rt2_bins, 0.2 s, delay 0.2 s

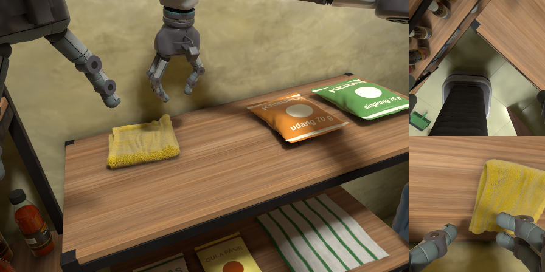R 676 -420 982, 22 -2 -98, 49 86 10, 41, tips 0 -30 145, 12 28 146, -12 28 146. L 557 -73 1103, 0 0 -100, 0 -100 0, 126, tips 0 75 145, 12 -74 147, -12 -74 147. Camera 270 80 1244, 48 -71 -51, -85 -52 -9

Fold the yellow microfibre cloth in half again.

0 99 136 137 125 128 135 172 128 128 128 128 128 128 128 128 128 128 128 128 128 128 128 0 128 128 128 128 128 128 128 128 128
